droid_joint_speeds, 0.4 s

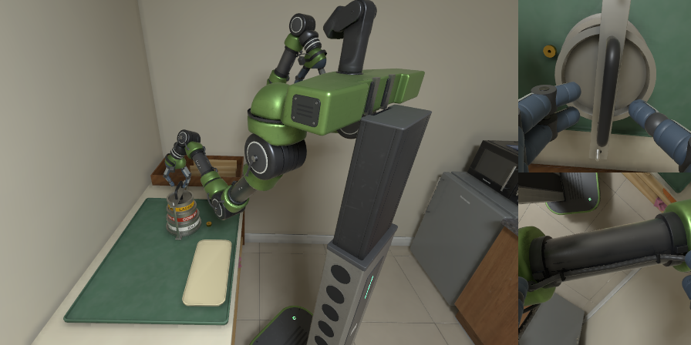R joints -5 80 126 -4 114 2, 276 -197 1513, 0 0 -100, 100 0 0, 126, tips 0 -75 146, 12 74 147, -12 74 147. L joints -7 33 90 -31 -95 -138, 674 205 1079, 0 0 -100, 70 71 0, 40, tips 0 29 146, 12 -28 147, -12 -28 147. Torso joints 699. Base. Camera -289 667 1697, 61 -63 -48, -71 -70 3

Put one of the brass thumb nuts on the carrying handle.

[0.00, 0.00, 0.00, 0.00, 0.00, 0.00, 0.00, 0.000, 0.000, 0.000, 0.000, 0.000, 0.000, 0.000, 0.000, 0.000, -0.30, -0.23, 0.21, -0.48, -0.54, 0.74, 0.68, 0.000, 0.000, 0.000, 0.000, 0.000, 0.000, 0.000, 0.000, 0.000, 0.000, 0.000, 0.000, 0.000]
